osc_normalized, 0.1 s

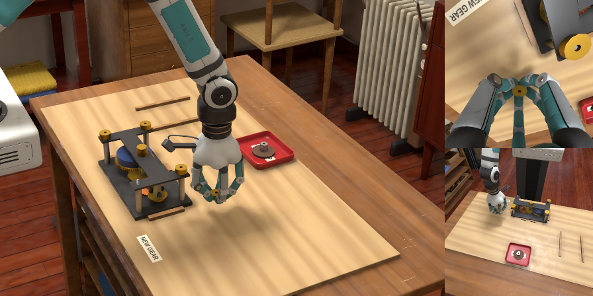R 514 -112 841, 0 0 -100, 99 15 0, 19, tips 0 -16 146, 17 -6 145, 11 15 146, -11 14 146, -16 -4 146. Base. Camera -70 -1248 1748, 39 75 -53, 89 -46 1

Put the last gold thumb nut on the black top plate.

[-0.052, 0.038, 0.063, 0.002, 0.001, 0.322, 0.95, 0.000, 0.000, 0.000, 0.000, 0.006, 0.000, -0.007, 0.000, -0.007, 0.000, 0.000, 0.000, 0.006, -0.007, -0.006, 0.000, 0.000, 0.000]
